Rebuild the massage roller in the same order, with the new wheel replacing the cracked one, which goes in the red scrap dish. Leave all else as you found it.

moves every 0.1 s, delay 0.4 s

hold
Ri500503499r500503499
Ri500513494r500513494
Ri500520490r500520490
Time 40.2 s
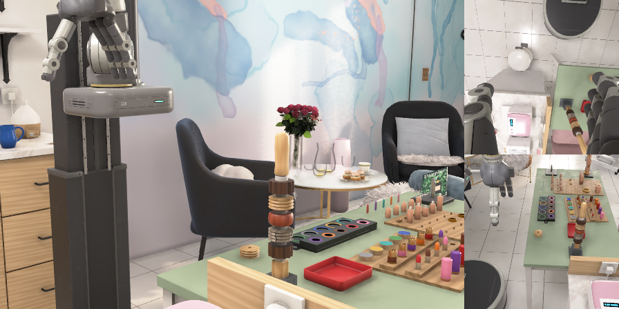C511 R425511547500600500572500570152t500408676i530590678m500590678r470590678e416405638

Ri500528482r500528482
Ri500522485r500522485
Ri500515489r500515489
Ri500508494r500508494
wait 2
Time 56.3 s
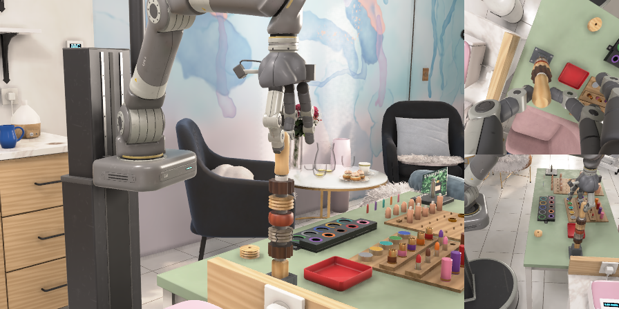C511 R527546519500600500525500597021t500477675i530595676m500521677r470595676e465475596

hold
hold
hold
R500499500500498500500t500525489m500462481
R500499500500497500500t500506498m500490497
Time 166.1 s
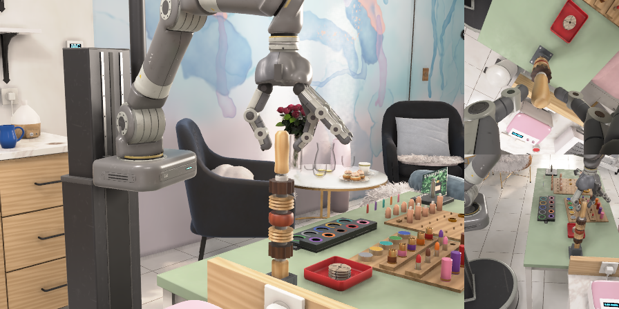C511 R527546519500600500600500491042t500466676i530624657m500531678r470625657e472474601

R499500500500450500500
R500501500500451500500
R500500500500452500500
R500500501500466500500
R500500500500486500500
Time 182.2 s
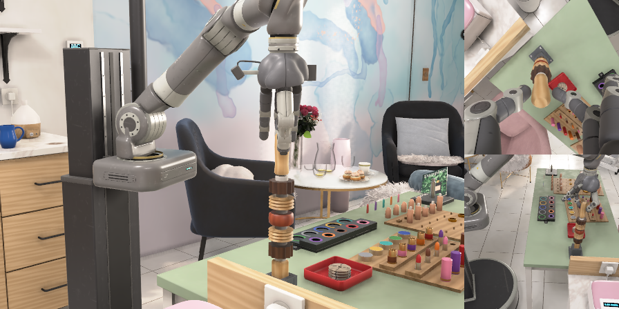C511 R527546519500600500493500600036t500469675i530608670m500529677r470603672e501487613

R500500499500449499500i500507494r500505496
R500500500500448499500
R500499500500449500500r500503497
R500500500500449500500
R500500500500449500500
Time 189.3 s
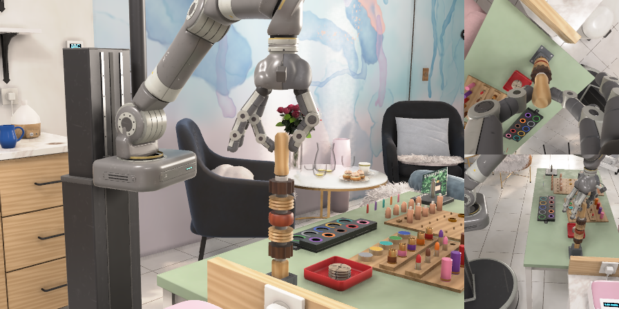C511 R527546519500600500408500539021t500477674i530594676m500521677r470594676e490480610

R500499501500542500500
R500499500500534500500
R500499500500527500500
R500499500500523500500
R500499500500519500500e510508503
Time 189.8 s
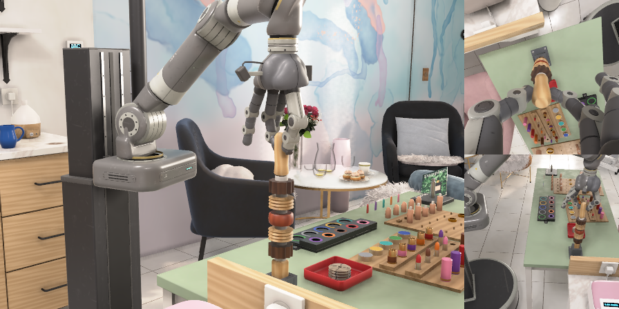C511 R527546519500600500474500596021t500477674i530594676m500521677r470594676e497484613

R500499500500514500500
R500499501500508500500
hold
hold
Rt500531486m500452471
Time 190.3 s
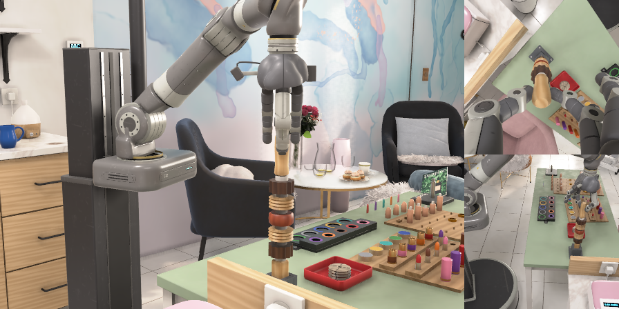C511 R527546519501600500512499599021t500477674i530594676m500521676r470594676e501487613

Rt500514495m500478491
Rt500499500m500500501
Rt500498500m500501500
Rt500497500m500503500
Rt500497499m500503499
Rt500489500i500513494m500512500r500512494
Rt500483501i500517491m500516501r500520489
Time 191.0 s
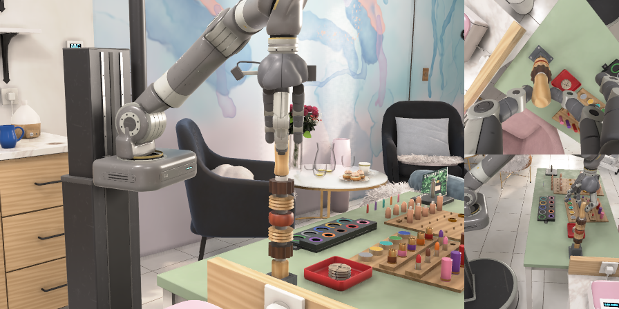C511 R527546519501600500516499599025t500474675i530594676m500523678r470594676e502488614

Rt500487501i500517490r500518490
Ri500516489r500518488
Ri500514490
Ri500511492r500510493
Ri500506495m500501500
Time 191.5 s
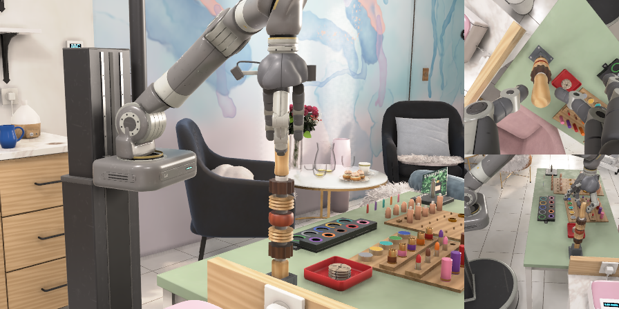C511 R527546519501600500516499599049t500463675i530607670m500535678r470608669e502488614

R500495500t500499500
R500489500i500501499r500501499
R500481500i500502498
R500473500i500503497
R498469502
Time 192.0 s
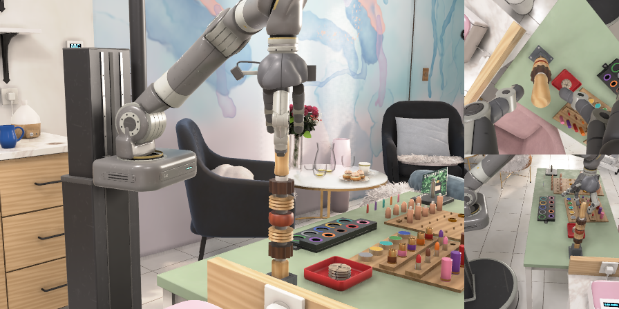C511 R527545519501600500516499599058t500458676i530623659m500540678r470624658e502488614

R495469506
R491471513
R487474519
R483478523500500501500
R483481525
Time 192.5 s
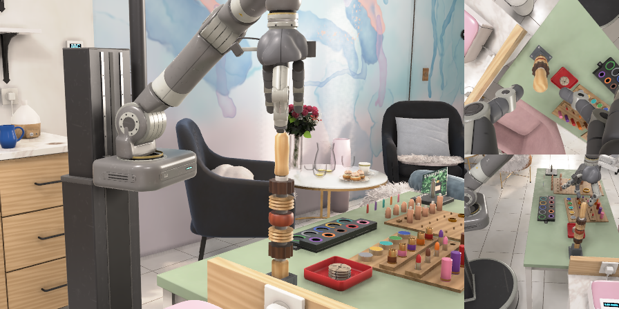C511 R526533519501600500516500599059t500458675i530622659m500540678r470623658e499486612

R486486520
R491491513
R495497506
R499499502
hold
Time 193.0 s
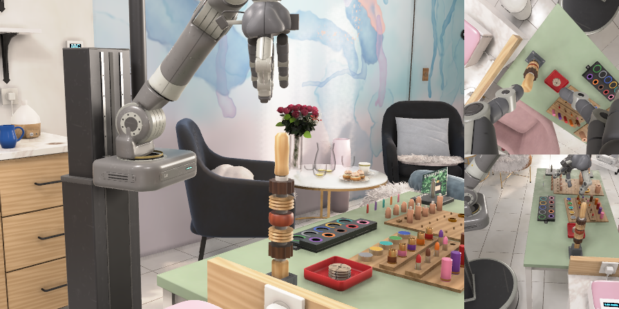C511 R519520531501600500516500599059t500458675i530622659m500540678r470623658e493476622

hold
hold
hold
hold
R501501500
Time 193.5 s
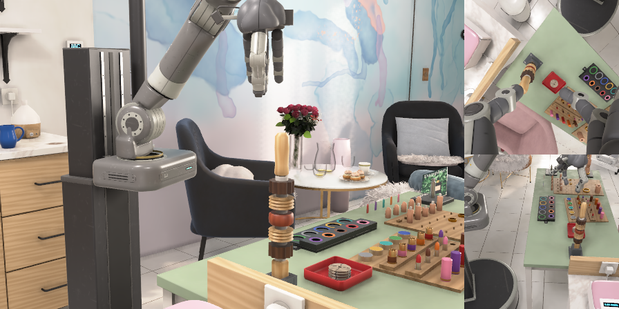C511 R517519533500600500516500599059t500458675i530622659m500540678r470623658e491473625

hold
hold
hold
hold
hold
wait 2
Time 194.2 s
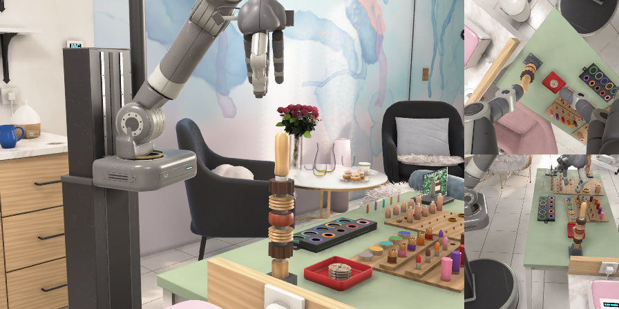C511 R517519533500600500516500599059t500458675i530622659m500540678r470623658e491474625

hold
hold
hold
hold
hold
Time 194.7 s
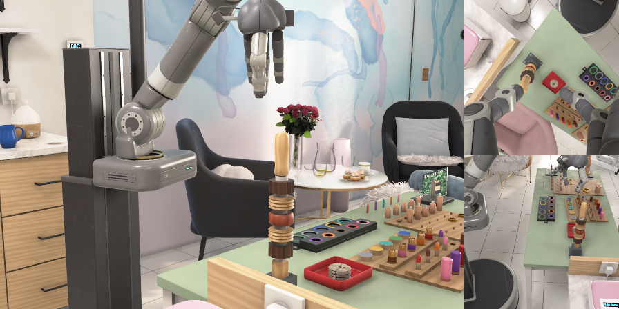C511 R517519533500600500516500599059t500458675i530622659m500540678r470623658e491474625

done
